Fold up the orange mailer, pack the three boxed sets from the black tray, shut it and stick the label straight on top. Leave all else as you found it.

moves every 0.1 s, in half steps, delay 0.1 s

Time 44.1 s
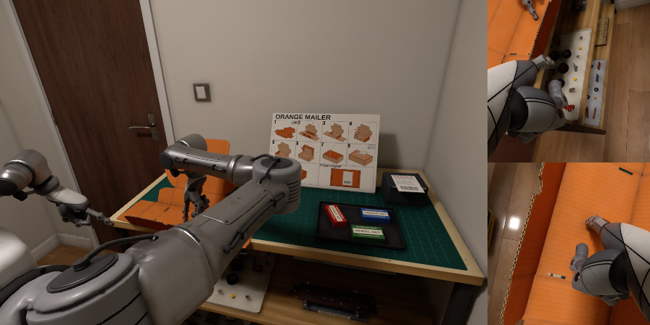C524 R466629436547578458443563552000t529590594i529660598m506544569r490541563e517571381 L366626426476597491410474465000t529409594i529345604m505457569r489459564e277592390

L477540543505508487500
Ri504488514 L473558560507510481500
Ri503488513 L482564564507512481500
L513554549505510485500
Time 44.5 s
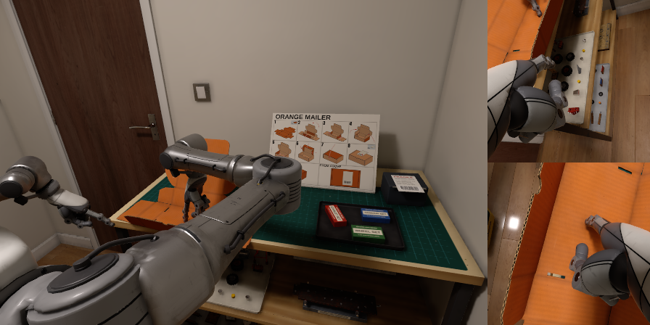C524 R466629436547578457443563552000t529590594i530660597m506544569r490541563e517571381 L362635436485599495406484470000t529409594i529345604m505457569r489459564e275597383

Ri502488514 L548534527
Ri502490512 L558514522
Ri501491511 L544500532502502501500
Ri500490512 L530490547501508503500
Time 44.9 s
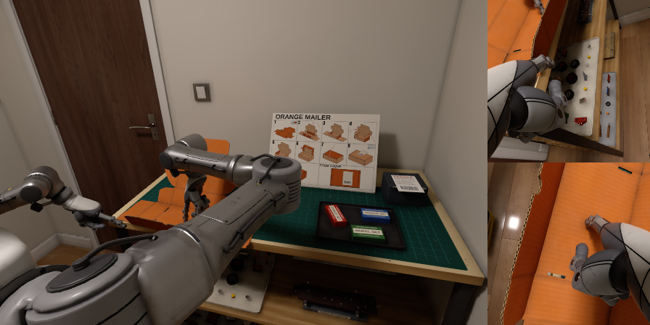C524 R467629436547577458443563552000t529590594i530661597m506544569r490541563e517571381 L370642443490599496404489473000t529409594i529345604m505457569r489459564e283604390

L526480560501516504500
Ri500489513 L535472563499524508500
L549466561500528513500i499500501
Ri501489514 L559462548500528517500i498501502
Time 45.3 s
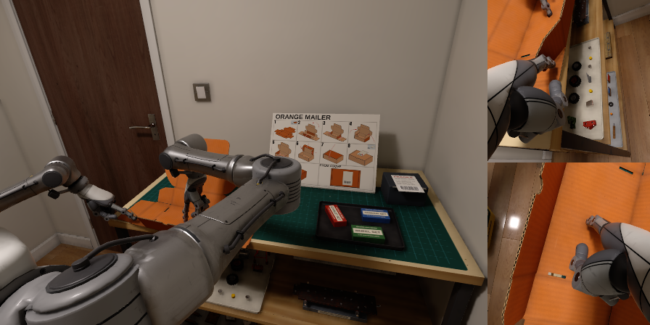C524 R466629436547577458443563552000t529590594i529661597m506544569r490541563e517571381 L376638456485599497402484486000t529409594i530346605m505457569r489459564e295601404

Ri502488514 L565462531500528519500i497501502
L569466507500522523500i497498498
Ri502488514 L571470485502514526500i498495494
Ri502487514 L563484460502508520500i501493491
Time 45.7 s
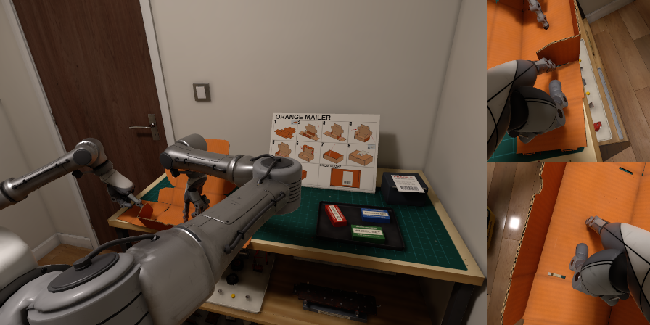C524 R466629436547578458442563552000t529590594i529660598m506544569r490541563e517571381 L389631461469595501405469504000t529409594i526347607m505457569r489459564e313595418

Ri503487514 L550504441501504509500i503496494
L531512447501500503500i507496494
Ri502488514 L512506472i508499497
L488494515499500497500i508502501
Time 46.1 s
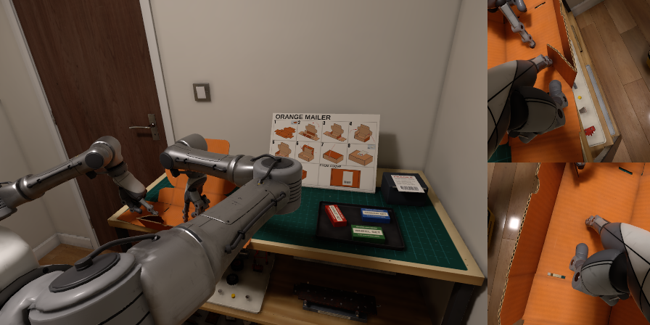C524 R466629436547578458443563552000t529590594i530660598m506544569r490541563e517571381 L397631451462593503408462506000t529409594i530342600m505457569r489459564e317596419

L468484555499500496500i504506507
L446488575500498489500i498508511
L431502571498496482500i494504507
L424514571499496478500i494500501
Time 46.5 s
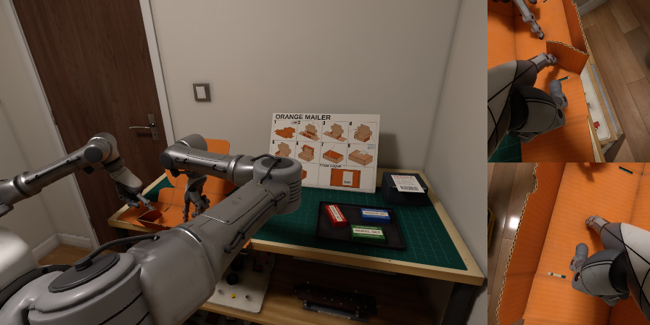C524 R467629436547578458443563552000t529590594i530660597m506544569r490541563e517571381 L389629463468595502405468505000t529409594i534347607m505457569r489459564e311594417

L429522577502498477500i497498497
L446526583500500481500i499496495
L465530589500500483500
L492526595500502487500i500495494
